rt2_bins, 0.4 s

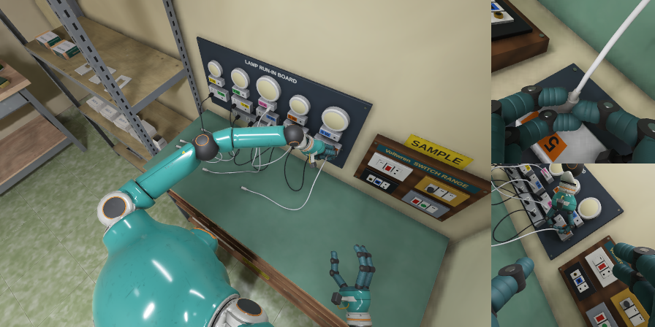R 380 -367 259, 80 60 7, 27 -46 85, 79, tips 0 -48 146, 12 47 147, -12 48 147. L 701 -151 198, 49 -44 -75, -30 72 -62, 0, tips 0 8 130, 12 -12 132, -12 1 128. Base. Camera 93 -286 1024, 40 39 -83, 61 -79 -7

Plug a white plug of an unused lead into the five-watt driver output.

0 128 128 128 128 128 128 94 128 128 128 128 128 128 128 128 128 133 128 127 128 128 128 255 128 128 128 128 128 128 128 128 128 128 128 128
